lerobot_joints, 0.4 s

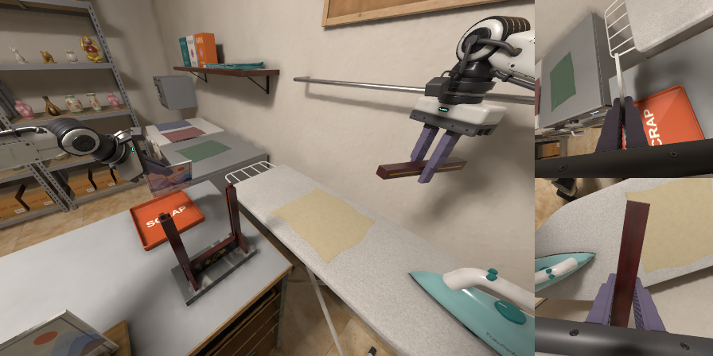R joints 112 32 -95 53 -79 107 -88, 576 -303 316, 0 0 -100, 94 33 0, 26. L joints 121 70 -122 94 86 -44 152, 626 421 236, 70 -8 -71, -61 -60 -52, 6. Torso joints 397. Base. Head 8 33. Camera 159 12 546, 83 11 -55, 14 -99 0
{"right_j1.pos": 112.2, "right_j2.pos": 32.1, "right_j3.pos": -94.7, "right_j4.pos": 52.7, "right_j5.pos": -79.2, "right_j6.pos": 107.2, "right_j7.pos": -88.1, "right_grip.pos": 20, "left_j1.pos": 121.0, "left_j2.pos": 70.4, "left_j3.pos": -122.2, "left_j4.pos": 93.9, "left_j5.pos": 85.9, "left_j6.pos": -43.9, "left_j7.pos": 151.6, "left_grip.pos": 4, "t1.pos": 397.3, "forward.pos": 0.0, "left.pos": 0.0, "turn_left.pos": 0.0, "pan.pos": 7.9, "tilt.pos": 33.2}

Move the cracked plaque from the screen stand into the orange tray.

{"right_j1.pos": 112.2, "right_j2.pos": 32.2, "right_j3.pos": -94.7, "right_j4.pos": 52.9, "right_j5.pos": -79.2, "right_j6.pos": 107.1, "right_j7.pos": -88.0, "right_grip.pos": 0, "left_j1.pos": 112.7, "left_j2.pos": 75.5, "left_j3.pos": -121.3, "left_j4.pos": 88.4, "left_j5.pos": 79.8, "left_j6.pos": -33.6, "left_j7.pos": 148.0, "left_grip.pos": 0, "t1.pos": 398.2, "forward.pos": -0.1, "left.pos": 0.0, "turn_left.pos": 0.0, "pan.pos": 7.8, "tilt.pos": 33.2}
